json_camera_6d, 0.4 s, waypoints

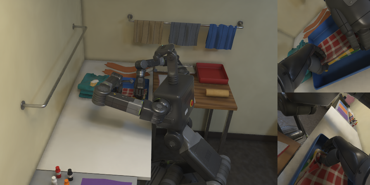R 18 22 2146, -4 83 55, -5 55 -83, 27, tips 15 26 124, 21 70 125, 4 67 126, -12 67 121, -28 69 109. L -138 13 2149, -5 83 55, -6 55 -84, 25, tips 15 -27 124, 21 -67 125, 4 -67 125, -13 -67 122, -28 -69 109. Base. Camera 1246, 4 -83 -55
{"right": {"position": [0.018, 0.022, 2.146], "rotation": [0.997, 0.068, -0.021, -0.055, 0.549, -0.834], "gripper": 0.027, "thumb": [0.015, 0.026, 0.124], "index": [0.021, 0.070, 0.125], "middle": [0.004, 0.067, 0.126], "ring": [-0.012, 0.067, 0.121], "little": [-0.028, 0.069, 0.109]}, "left": {"position": [-0.138, 0.013, 2.149], "rotation": [0.997, 0.076, -0.019, -0.058, 0.546, -0.836], "gripper": 0.025, "thumb": [0.015, -0.027, 0.124], "index": [0.021, -0.067, 0.125], "middle": [0.004, -0.067, 0.125], "ring": [-0.013, -0.067, 0.122], "little": [-0.028, -0.069, 0.109]}, "base": [0.000, 0.000, 0.000]}

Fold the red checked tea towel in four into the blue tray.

{"right": {"position": [0.020, -0.015, 2.118], "rotation": [0.997, 0.069, -0.021, -0.055, 0.548, -0.835], "gripper": 0.025, "thumb": [0.015, 0.027, 0.124], "index": [0.021, 0.067, 0.125], "middle": [0.004, 0.067, 0.125], "ring": [-0.012, 0.067, 0.122], "little": [-0.027, 0.069, 0.109]}, "left": {"position": [-0.136, -0.026, 2.122], "rotation": [0.997, 0.076, -0.020, -0.058, 0.546, -0.836], "gripper": 0.025, "thumb": [0.015, -0.026, 0.124], "index": [0.021, -0.067, 0.125], "middle": [0.004, -0.066, 0.125], "ring": [-0.013, -0.067, 0.122], "little": [-0.028, -0.069, 0.109]}, "base": [0.000, 0.000, 0.000]}
